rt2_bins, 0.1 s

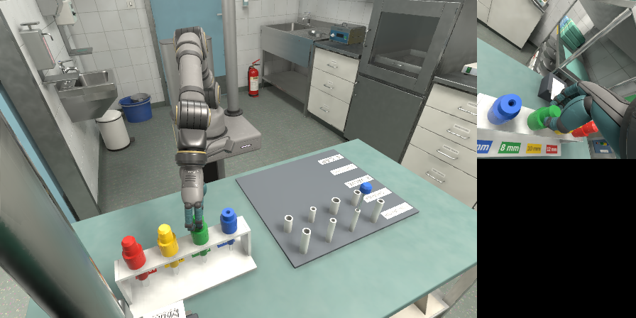R 598 -193 179, 2 -3 -100, 90 -44 3, 20, tips 13 23 104, 18 55 105, 3 55 105. Base. Camera 978 -251 595, -76 31 -58, 40 92 -3

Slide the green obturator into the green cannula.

0 128 128 128 128 128 128 240 128 126 129 128 129 128 128 128 128 128 128 128
